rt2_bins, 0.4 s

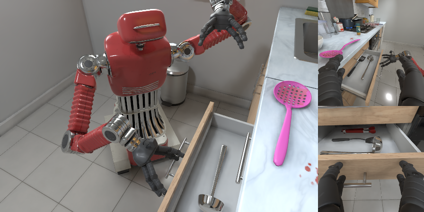R 728 -51 692, 60 60 -53, 71 -71 0, 126, tips 18 -74 146, 18 75 146, -18 74 147, -18 -74 147. L 466 238 1009, 85 -43 -30, -45 -89 1, 126, tips 18 74 147, 18 -74 147, -18 -74 147, -18 74 147. Camera 1083 -212 1342, -71 24 -67, 32 95 0

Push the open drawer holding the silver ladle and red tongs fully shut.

0 177 177 128 128 128 128 15 128 128 128 128 128 128 128 128 128 128 128 128 128 128 128 128 128 128 0 128 128 128 128 128 128 128 128 128 128 128 128
